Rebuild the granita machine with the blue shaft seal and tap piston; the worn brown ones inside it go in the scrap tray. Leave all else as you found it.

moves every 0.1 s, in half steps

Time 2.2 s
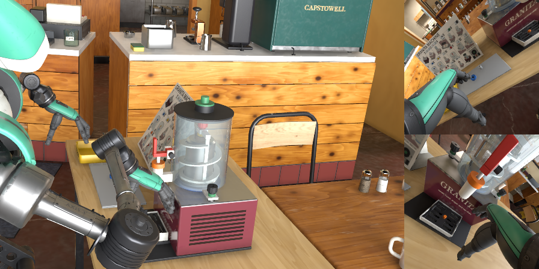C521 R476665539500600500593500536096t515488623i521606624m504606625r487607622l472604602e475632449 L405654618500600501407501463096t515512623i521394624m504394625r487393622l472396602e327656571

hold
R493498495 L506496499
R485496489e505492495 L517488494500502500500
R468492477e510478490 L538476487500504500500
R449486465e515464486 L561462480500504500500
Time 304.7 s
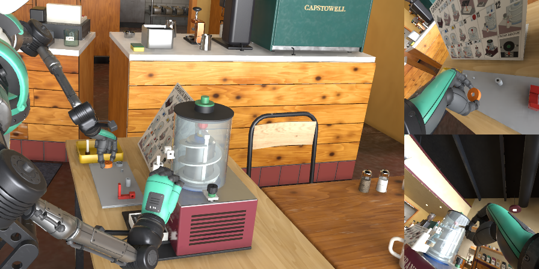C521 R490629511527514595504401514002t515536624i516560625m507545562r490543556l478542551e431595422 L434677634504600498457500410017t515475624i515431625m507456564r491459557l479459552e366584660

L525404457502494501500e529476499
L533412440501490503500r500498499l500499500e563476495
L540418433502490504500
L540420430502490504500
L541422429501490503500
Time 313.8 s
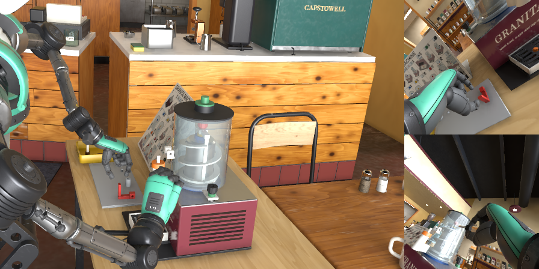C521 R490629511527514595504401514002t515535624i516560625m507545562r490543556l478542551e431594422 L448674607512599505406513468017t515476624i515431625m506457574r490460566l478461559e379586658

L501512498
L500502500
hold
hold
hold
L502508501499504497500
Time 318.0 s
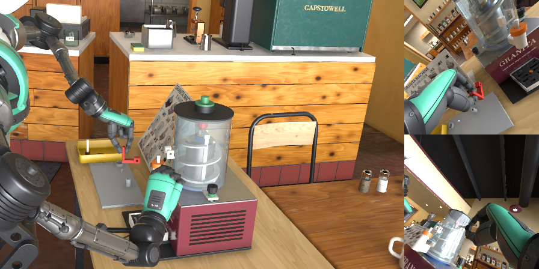C521 R491630516527514595503401513002t515535624i516560625m507545562r490543556l478542551e432597424 L453647601514599504405514471000t515464624i518447625m506455563r490458556l478458551e377577659

R514514582 L524408463502500501500e542460489
R516516591 L526410460
R515514585 L534416450503498502500t504487496m500500499r500499500
R511512571 L540428440506496502500
R504508553 L547444426511492505500e617456432
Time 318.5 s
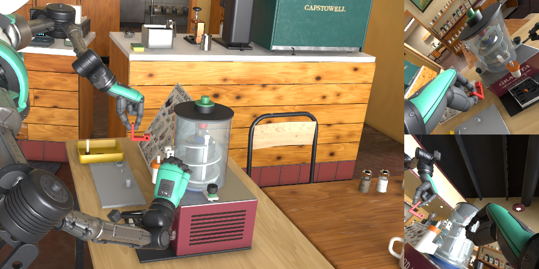C521 R494634536526514595504401513002t515535624i516560625m507545562r490543556l478542551e439609435 L460626590513599505406514470000t515464624i518447625m506455563r490458556l478458551e393567653

R498502537e511510519 L551456416517486506500
R494500525 L553466410519484507500
R493498519 L551476409519486507500
R494500513 L548492417516490505500
R497498505 L544500431508492503500
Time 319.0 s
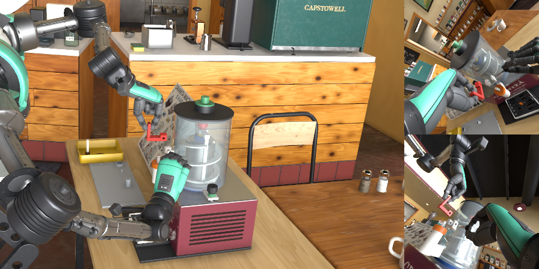C521 R494634545527514595504401513002t515535624i516560625m507545562r490543556l478542551e441611439 L473617568505598521409513461000t515464624i518447625m506455563r490457556l478458551e422560625

L531508456503496499500
L518512479501500498500
L507508493
L501502498t504486496i500513495
hold
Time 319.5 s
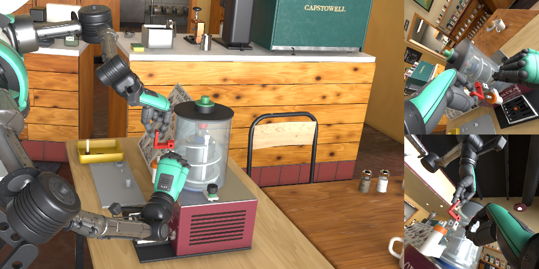C521 R494634545527514595504401513002t515535624i516560625m507545562r490543556l478542551e440611438 L479619559503597524410513459000t516464624i518447625m506455563r490457556l478458551e427562617

hold
hold
hold
hold
L498502499500504500500e500490500
R501500503 L497504498502506501500e499494497
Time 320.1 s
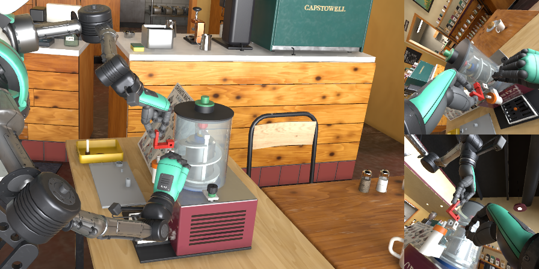C521 R494634545527514595504401513002t515535624i516560625m507545562r490543556l478542551e440611438 L479619559504597524409513460000t516464624i516447626m506455563r490457556l478458551e426561617

R500500504 L498504499
L499506497
R498498503502498501500 L502504494
R498498503 L503502492
R500498504 L499502497496500500500
